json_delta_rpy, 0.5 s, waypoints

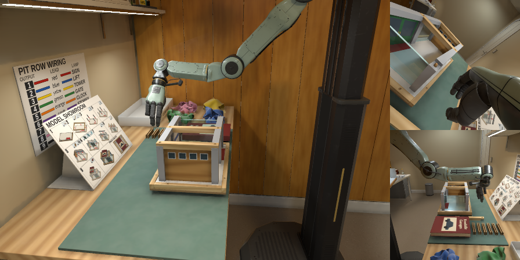R 698 11 156, 14 6 -99, 3 100 6, 33, tips 19 30 149, 30 82 150, 8 82 150, -13 48 80. Base. Camera 431 1238 581, 7 -93 -36, -100 -6 -3

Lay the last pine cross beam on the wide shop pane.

{"arm": {"position": {"x": -46.8, "y": -61.9, "z": -94.2}, "rotation": {"roll": -3.4, "pitch": 7.9, "yaw": -3.3}, "thumb": {"thumb_x": 0.1, "thumb_y": 0.0, "thumb_z": 0.0}, "middle": {"middle_x": 0.0, "middle_y": 0.2, "middle_z": 0.1}}, "base": {"forward": 0.1, "left": 0.0, "turn_left": 0.0}}
